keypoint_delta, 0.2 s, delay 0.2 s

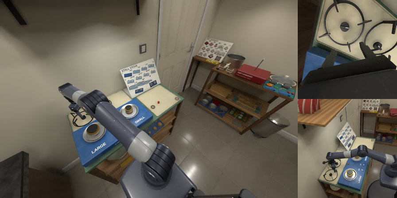R -507 621 480, 0 100 0, 8 0 100, 76. Base. Camera 729, 0 71 71, 100 0 0

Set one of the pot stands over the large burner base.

R503520503501500539496500459 B500500500
